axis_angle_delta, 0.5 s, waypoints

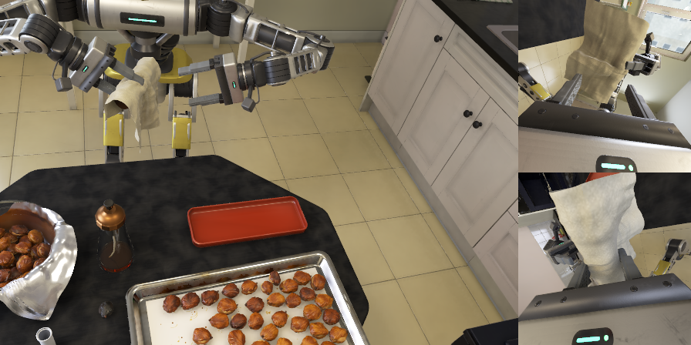R 432 0 252, 1 82 -57, -1 -57 -82, 48. L 411 128 251, 0 -95 -31, 0 -31 95, 79. Camera 1271 108 893, -67 18 -72, 10 98 16

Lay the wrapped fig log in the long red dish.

right position: 0.0 -0.1 0.0; rotation: 1.00 -0.01 0.02 29.8; gripper: 4.5
left position: 0.0 -4.7 0.0; rotation: -1.00 0.01 -0.01 14.8
